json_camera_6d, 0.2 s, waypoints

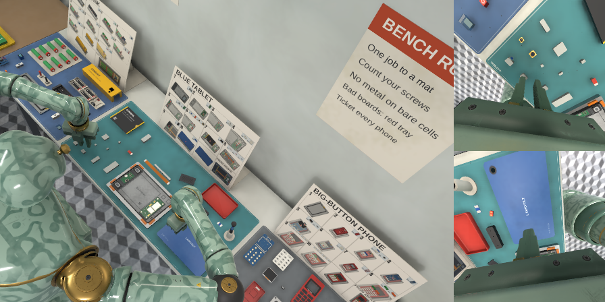R -148 255 1242, -15 53 84, -69 55 -47, 0. L -535 -29 1390, -16 53 83, 98 18 7, 18. Base. Camera 1282, 15 -53 -84
{"right": {"position": [-0.148, 0.255, 1.242], "rotation": [0.711, 0.646, -0.277, -0.686, 0.553, -0.472], "gripper": 0.000}, "left": {"position": [-0.535, -0.029, 1.390], "rotation": [0.114, -0.828, 0.548, 0.981, 0.181, 0.071], "gripper": 0.018}, "base": [0.000, 0.000, 0.000]}

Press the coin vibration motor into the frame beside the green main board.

{"right": {"position": [-0.148, 0.255, 1.242], "rotation": [0.712, 0.645, -0.278, -0.686, 0.553, -0.472], "gripper": 0.000}, "left": {"position": [-0.554, -0.047, 1.400], "rotation": [0.480, -0.696, 0.533, 0.864, 0.480, -0.152], "gripper": 0.018}, "base": [0.000, 0.000, 0.000]}
